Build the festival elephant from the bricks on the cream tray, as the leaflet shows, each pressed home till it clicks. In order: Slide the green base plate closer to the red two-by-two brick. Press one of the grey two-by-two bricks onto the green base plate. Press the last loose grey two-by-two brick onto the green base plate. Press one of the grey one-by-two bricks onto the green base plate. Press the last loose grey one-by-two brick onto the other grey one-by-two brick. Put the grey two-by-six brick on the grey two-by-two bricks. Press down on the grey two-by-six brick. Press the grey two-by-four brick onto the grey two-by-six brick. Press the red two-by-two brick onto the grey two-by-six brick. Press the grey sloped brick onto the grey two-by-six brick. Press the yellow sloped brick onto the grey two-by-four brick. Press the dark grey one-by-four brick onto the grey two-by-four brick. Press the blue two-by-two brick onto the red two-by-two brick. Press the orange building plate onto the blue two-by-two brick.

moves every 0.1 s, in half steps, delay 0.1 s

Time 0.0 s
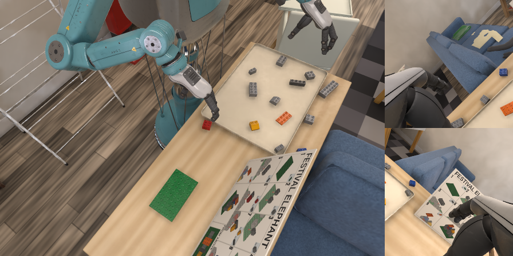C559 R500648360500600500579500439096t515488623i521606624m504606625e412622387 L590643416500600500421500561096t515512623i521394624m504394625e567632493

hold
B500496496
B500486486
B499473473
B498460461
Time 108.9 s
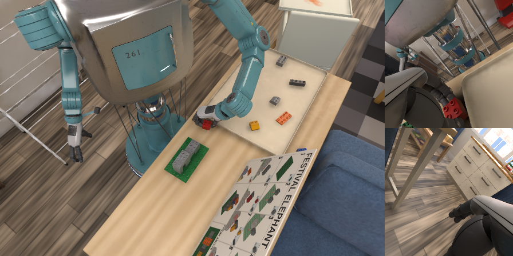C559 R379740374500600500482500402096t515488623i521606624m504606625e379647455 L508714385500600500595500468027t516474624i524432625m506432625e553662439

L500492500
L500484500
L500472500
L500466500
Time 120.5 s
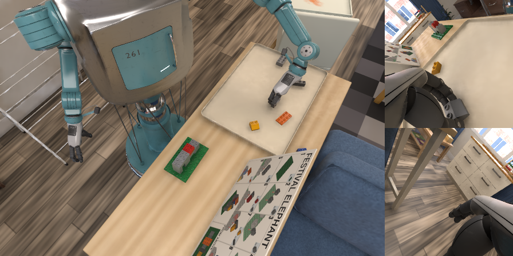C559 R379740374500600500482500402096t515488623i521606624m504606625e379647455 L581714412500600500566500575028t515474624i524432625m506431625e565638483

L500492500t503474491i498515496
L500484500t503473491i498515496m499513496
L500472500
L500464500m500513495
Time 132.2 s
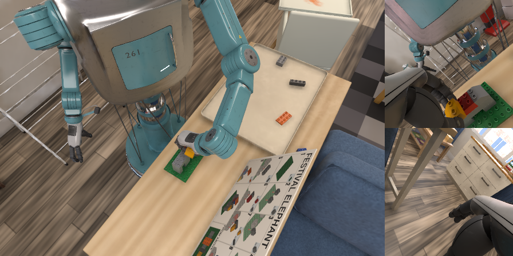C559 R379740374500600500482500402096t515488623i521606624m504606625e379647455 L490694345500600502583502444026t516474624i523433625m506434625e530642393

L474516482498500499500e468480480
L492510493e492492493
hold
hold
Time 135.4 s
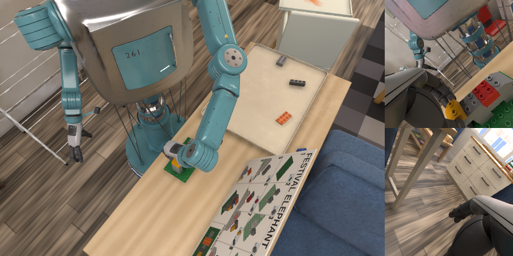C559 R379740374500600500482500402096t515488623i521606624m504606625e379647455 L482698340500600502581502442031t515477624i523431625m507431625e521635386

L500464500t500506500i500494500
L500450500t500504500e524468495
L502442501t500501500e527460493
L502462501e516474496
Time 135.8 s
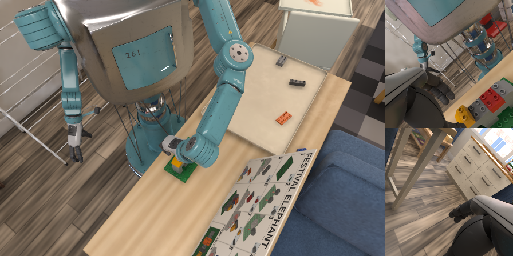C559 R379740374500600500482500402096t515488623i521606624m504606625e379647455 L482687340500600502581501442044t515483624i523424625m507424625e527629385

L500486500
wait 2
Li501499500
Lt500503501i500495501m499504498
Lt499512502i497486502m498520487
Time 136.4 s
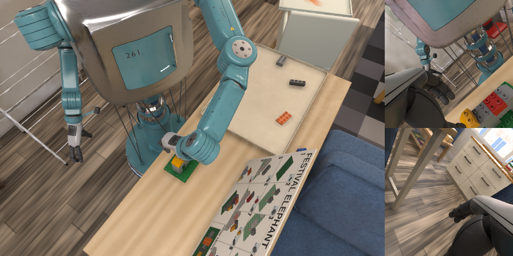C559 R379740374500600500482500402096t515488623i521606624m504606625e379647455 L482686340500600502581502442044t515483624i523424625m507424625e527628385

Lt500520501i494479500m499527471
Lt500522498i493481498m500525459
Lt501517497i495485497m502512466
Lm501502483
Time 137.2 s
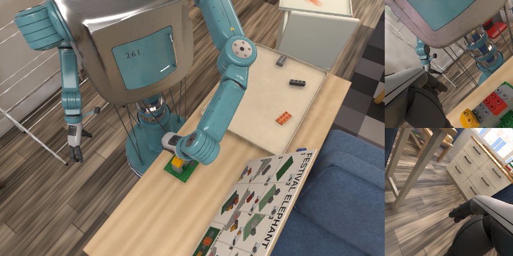C559 R379740374500600500482500402096t515488623i521606624m504606625e379647455 L482686340500600502581502442071t516512623i516396624m506457575e527628385

Le490530507
Le485538508
Le481538509
Le477536508
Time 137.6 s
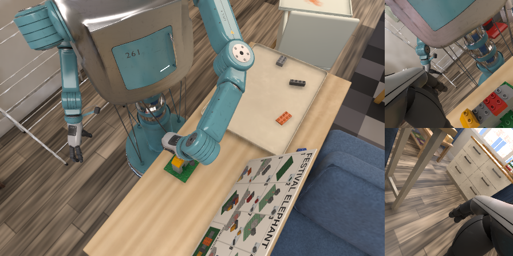C559 R379740374500600500482500402096t515488623i521606624m504606625e379647455 L482686340499600502581502442071t516512623i516396624m506457574e525633386

Le475532507
Le472530509
Le469528508
Le467524507
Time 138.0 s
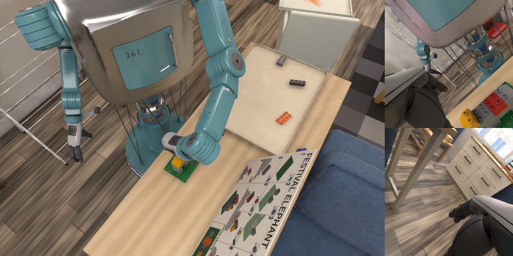C559 R379740374500600500482500402096t515488623i521606624m504606625e379647455 L482686340499600502581502442071t516512623i516396624m506457574e520641388

Le465522504
hold
hold
hold
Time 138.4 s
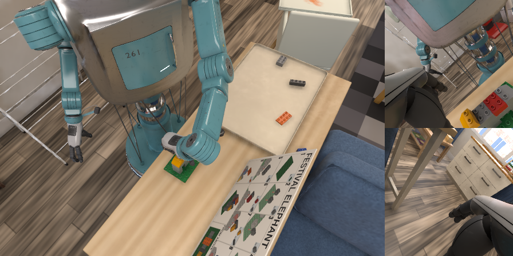C559 R379740374500600500482500402096t515488623i521606624m504606625e379647455 L482686340499600502581502442071t516512623i516396624m506457574e514645389

hold
L514482508t499495501i499506501
L536466519500496500500t499490501i499511501e548508514
L568472537500476500500t500492501i500504500e596520543
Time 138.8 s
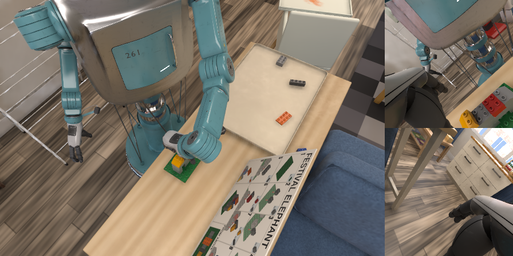C559 R379740374500600500482500402096t515488623i521606624m504606625e379647455 L484683341500600502581502442065t515509624i515401626m506457574e515645390

L595486553500456500500t500494500i500500499e633526574
L605498562499442502500t500495500i500502499e647520597
L603504561501436502500t500492501i500507501m500500499e633512609
L596506557501432502500t500498500i500501500m500499500e602514615
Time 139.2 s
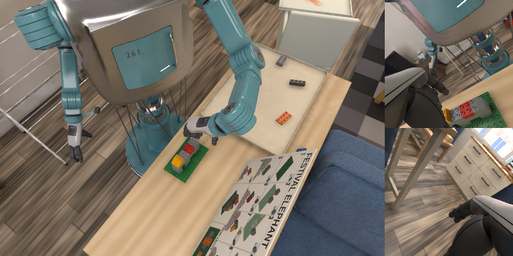C559 R379740374500600500482500402096t515488623i521606624m504606625e379647455 L504680352499600501596501472053t515500624i515407625m506457574e540650404

L589506551501432502500i500499500
L584504547502434501500i500499499m500500501
L580504546502434501500
L575504543500432500500e529510608
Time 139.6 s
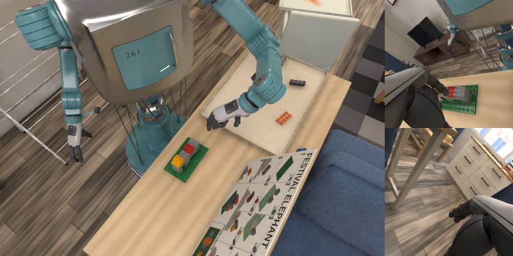C559 R379740374500600500482500402096t515488623i521606624m504606625e379647455 L522681363498600501598501522052t515499624i515408625m506456575e557652428

L573506542500432500500e519506606
L572506540500434500500
L571504542501434498500
L569504543501434498500
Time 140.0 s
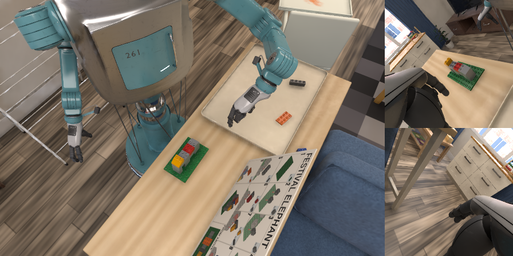C559 R379740374500600500482500402096t515488623i521606624m504606625e379647455 L538682372498600500575502566052t515499624i515408625m506456575e563653451

L567506542500434500500
L564508544500434500500
L563508548500434500500e494470586
L560508551500434500500e487472580
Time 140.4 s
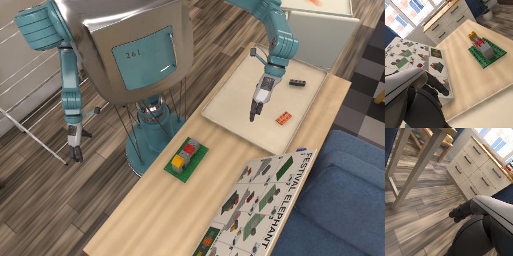C559 R379740374500600500482500402096t515488623i521606624m504606625e379647455 L552684382499600499535501594052t515499624i515408625m506456575e564647472

L558510552501432498500e479480571
L560512553502432499500e471492562
L559512555502432501500e460512553
L558514559502434501500
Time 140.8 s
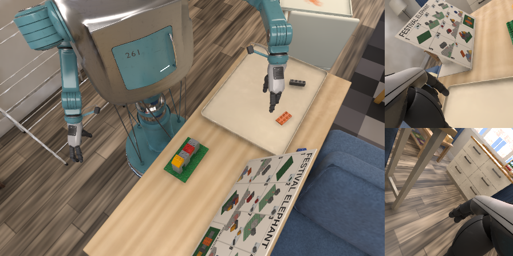C559 R379740374500600500482500402096t515488623i521606624m504606625e379647455 L565685393499600499485501599052t515499624i515408625m506456575e560643488

L561514562502432499500
L563514562502432499500
L565516563502432499500
L570518568502432501500
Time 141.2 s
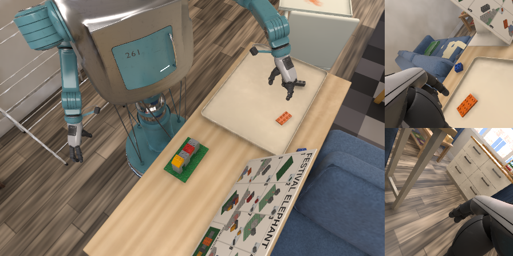C559 R379740374500600500482500402096t515488623i521606624m504606625e379647455 L578688406500600499440501580052t515499624i515408625m506456575e549648496

L575518572502432501500
L580520577502434501500
L584522583502436501500
L582536582502448501500
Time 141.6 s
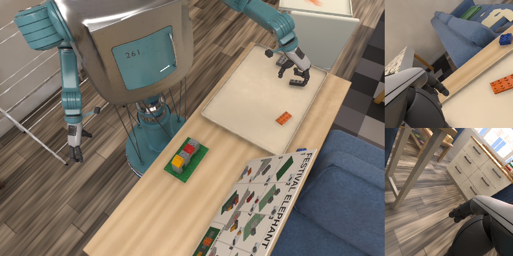C559 R379740374500600500482500402096t515488623i521606624m504606625e379647455 L595691422500600499409500542052t515499624i515408625m506456575e541654498

L574550574502464501500
L550558550502482501500
L526556524
L508536509
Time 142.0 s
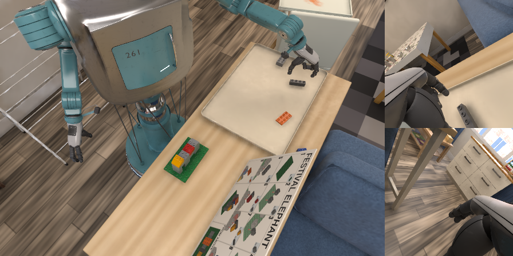C559 R379740374500600500482500402096t515488623i521606624m504606625e379647455 L608701435500600500402500521052t515499624i515408625m506456575e538657497

L499514502
L498504499
hold
L501504498
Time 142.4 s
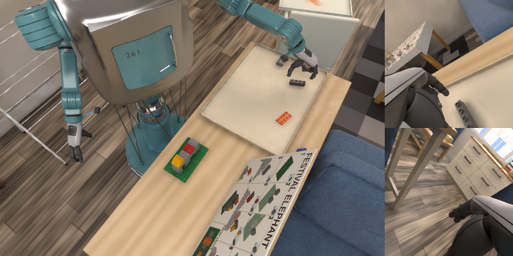C559 R379740374500600500482500402096t515488623i521606624m504606625e379647455 L609704436500600500402500521052t515499624i515408625m506456575e537658497

L499518498500498500500e501502498
L499532498
L499534498
L501530498
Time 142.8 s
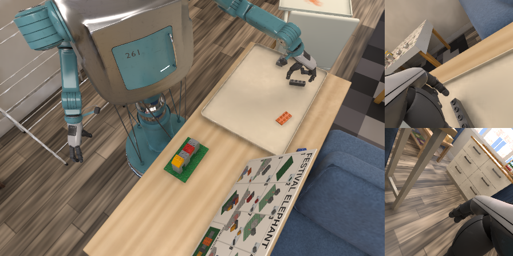C559 R379740374500600500482500402096t515488623i521606624m504606625e379647455 L609709435500600500402500520052t515499624i515408625m506456575e537659496

L500526500
L500518500
L500510500
hold
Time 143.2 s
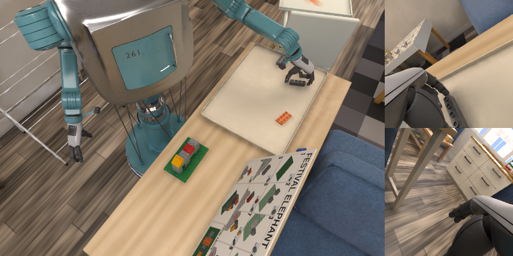C559 R379740374500600500482500402096t515488623i521606624m504606625e379647455 L609713435500600500402500520052t515499624i515408625m506456575e536661495

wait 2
Lt500495500i500507500
hold
Lt500495500i500507500
Lt500495500i500506500
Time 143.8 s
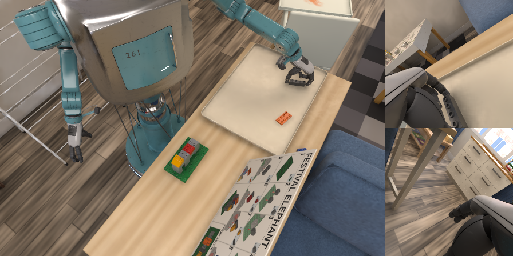C559 R379740374500600500482500402096t515488623i521606624m504606625e379647455 L609714435500600500402500520046t515495624i515413625m506456575e536661495

Lt500495500i500506500
Lt500499500i500501500
Lt500492500i500508500m500500498
Lt501483499i502516499m500500497
Lt501478498i502522497m500500497
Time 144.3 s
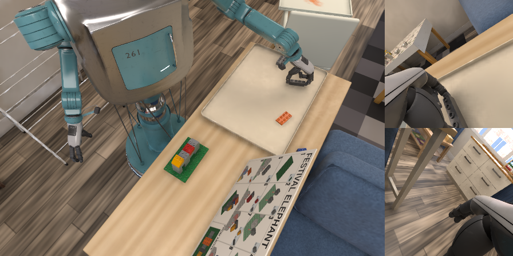C559 R379740374500600500482500402096t515488623i521606624m504606625e379647455 L609714435500600500402500520040t515492624i515418625m506456574e536661495

Lm500500497
L500496500t502477498i502522497m500500497
L500488500m500500497
L500478500m500500497
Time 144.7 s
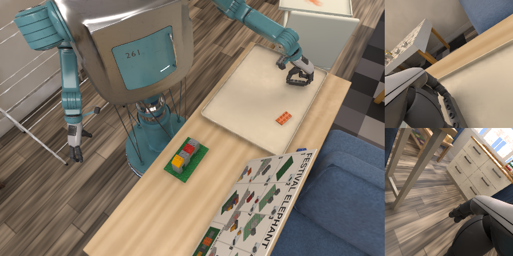C559 R379740374500600500482500402096t515488623i521606624m504606625e379647455 L609713435500600500402500520039t515491624i516419625m506456570e536661495

L500468500
L500462500t501477497i501522496m501500497
L500462500
L500472500m500500497
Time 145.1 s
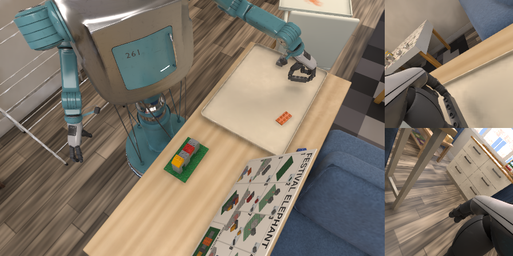C559 R379740374500600500482500402096t515488623i521606624m504606625e379647455 L609705435500600500402500520039t515491625i515419625m507456566e537658496

hold
hold
Lm500499499
hold
L488496492
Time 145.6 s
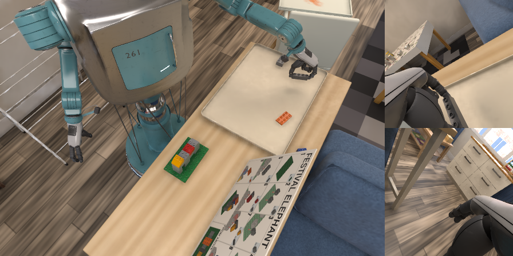C559 R379740374500600500482500402096t515488623i521606624m504606625e379647455 L608704435500600500402500520039t515491625i515419625m506455563e538658497

L467488476500502500500
L440482455500518500500
L416482438500542500500e496488515
L405482433500560500500e503476524
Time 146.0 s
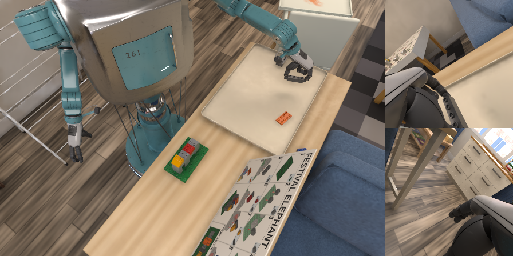C559 R379740374500600500482500402096t515488623i521606624m504606625e379647455 L597700426500600500406500534039t515491625i514419625m506455563e536658498

L406484435500568500500e515470521
L414486437499570502500e527466516
L421486442499570502500e538460511
L426486447499572502500
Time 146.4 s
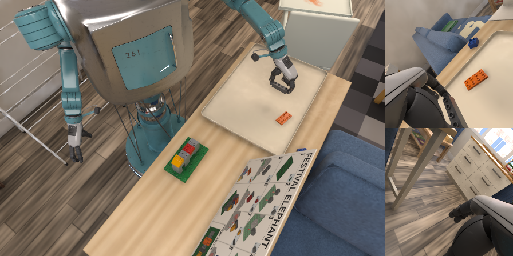C559 R379740374500600500482500402096t515488623i521606624m504606625e379647455 L580697414501600500430500571039t515491625i514419625m506455563e539653501

L429486450499572502500
L434486449499570502500
L435488450499570502500
L437488452499572502500
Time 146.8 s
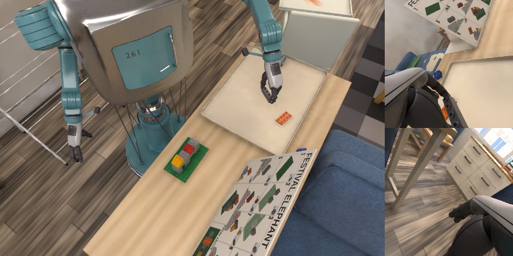C559 R379740374500600500482500402096t515488623i521606624m504606625e379647455 L565694404500600501474500597039t515491625i514419625m506455563e550644499

L438488455498572501500
L440490455499570502500t500478497e548480441
L442490456499570502500e527518435
L443490454499570502500
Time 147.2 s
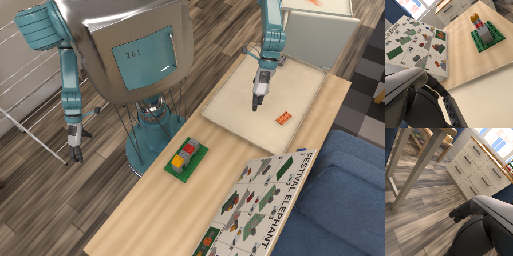C559 R379740374500600500482500402096t515488623i521606624m504606625e379647455 L550692393500600501532499595039t515491624i515419625m506455563e564637486

L439492453499572502500
L437492452499572502500
L437492452499570502500
L439494453499570502500
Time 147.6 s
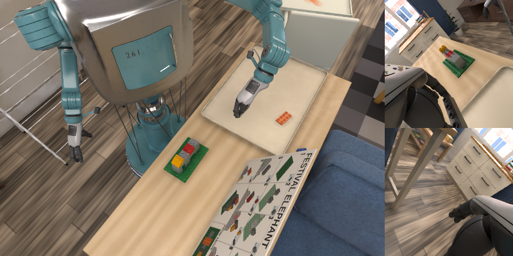C559 R379740374500600500482500402096t515488623i521606624m504606625e379647455 L539691384500600501571500571039t515491624i515419625m506455563e565646472

L437496452500570500500
L433496451500570500500
L431494451500570500500
L430494448500568500500
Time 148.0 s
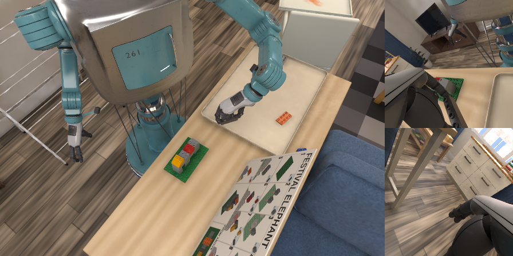C559 R379740374500600500482500402096t515488623i521606624m504606625e379647455 L525690374500600501597500525039t515491624i515419625m506455563e562654448

L426494445500568500500
L419494441500570500500
L410494436500570500500e432474368
L401494432500562500500e427454371
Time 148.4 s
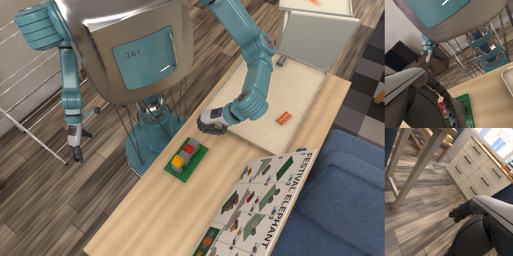C559 R379740374500600500482500402096t515488623i521606624m504606625e379647455 L508689362500600501597501474039t515491624i515419625m506455563e552654421

L396496428500552500500e421434377
L409504434498534499500e422438402
L435514450498514499500e434464441
L463518470
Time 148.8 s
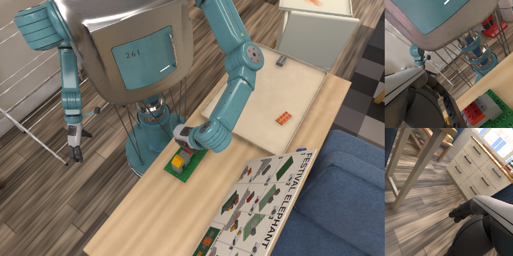C559 R379740374500600500482500402096t515488623i521606624m504606625e379647455 L488689347501600502583500444039t515491624i515419625m506455563e536642395

L484514489
L497508497
L500504500
hold
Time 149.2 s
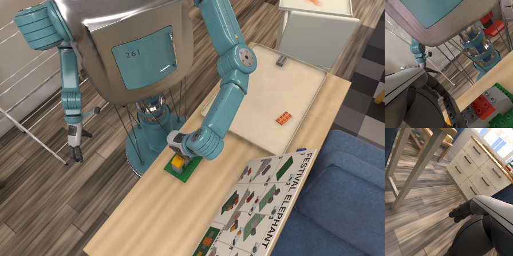C559 R379740374500600500482500402096t515488623i521606624m504606625e379647455 L485691345500600501583500444039t515491624i515419625m506455563e529641392

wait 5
L499502502
L499504504
L499510502
L500514500
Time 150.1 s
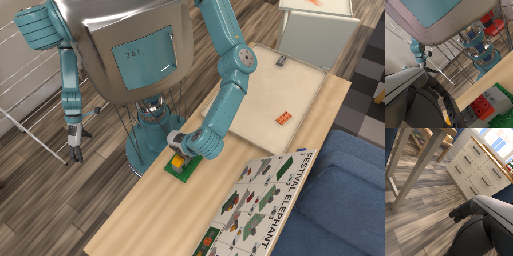C559 R379740374500600500482500402096t515488623i521606624m504606625e379647455 L485692345500600501583500444039t515491624i515419625m506455563e530641392

L500516500
L500518500
L499516498
L499512498
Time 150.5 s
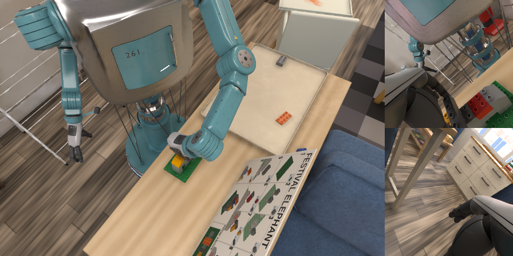C559 R379740374500600500482500402096t515488623i521606624m504606625e379647455 L485695345500600501583500444039t515491624i515419625m506455563e529642392

L500510500
L500510500
L500510500
L500510500
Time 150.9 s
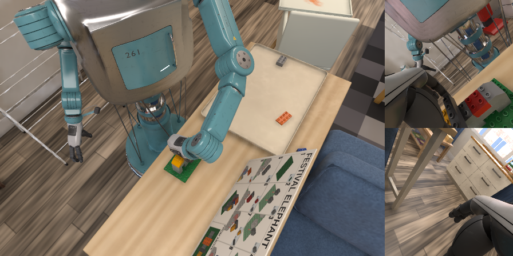C559 R379740374500600500482500402096t515488623i521606624m504606625e379647455 L485698345500600501583500444039t514491624i515419625m506455563e528643392

L500512500
L500514500
hold
hold
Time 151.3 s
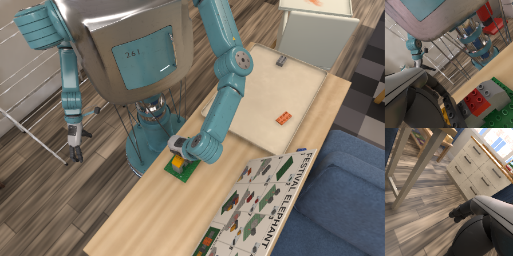C559 R379740375500600500482500402096t515488623i521606624m504606625e379647455 L485699345500600501583500444040t515492624i515419625m506455563e527643392

hold
L500504500t500488499i501511499
L499500502t499500500i500501500
L499500502t500501500i500499500
L500498500t500501500i500498500
L500492500t500501500i500498500
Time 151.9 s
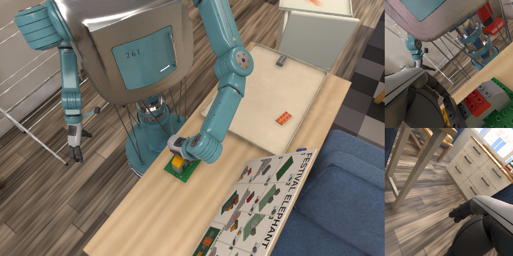C559 R379740374500600500482500402096t515488623i521606624m504606625e379647455 L485699345500600501583500444043t514494624i514418625m506455563e528643392

L500484500t500502500i500498500
L500474500t500508500i500491500m500501504
L500464500t501505500m500500506
L500452500t501502500i501494500m500500506
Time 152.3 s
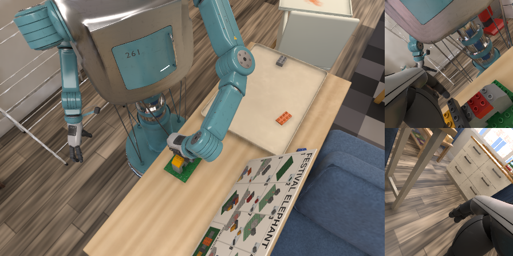C559 R379740374500600500482500402096t515488623i521606624m504606625e379647455 L485693345500600501583500444052t515500624i514410625m506456567e529642392

L500444500m500500506
L500462500t500499500m500501505
hold
hold
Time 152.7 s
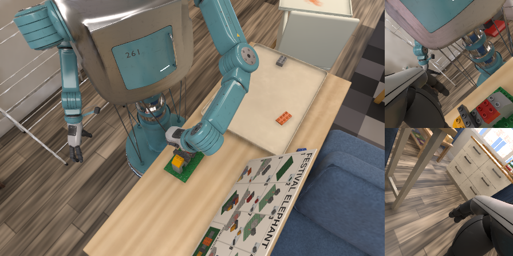C559 R379740374500600500482500402096t515488623i521606624m504606625e379647455 L485686345500600501583500444052t515499624i515408625m506457574e531640392

Lm500500501
L504500501t500496500i500504500
L528502504500498500500t500490500i500509500
L558506509500490500500t500487500i500513500
L591510516500470500500t500492500i500507500e577510550
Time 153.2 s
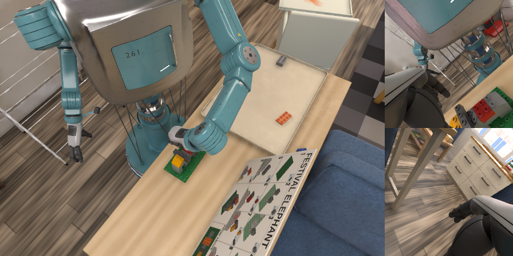C559 R379740374500600500482500402096t515488623i521606624m504606625e379647455 L489686346500600501584500445042t515493624i515415625m506457574e532640392

L615514521500450500500t500492500i500508500m500500499
L620514523500438500500t500500501i500502500m500499500
L613512520500434500500t500498500i500503500
L603512519500432500500t500495499i500506499
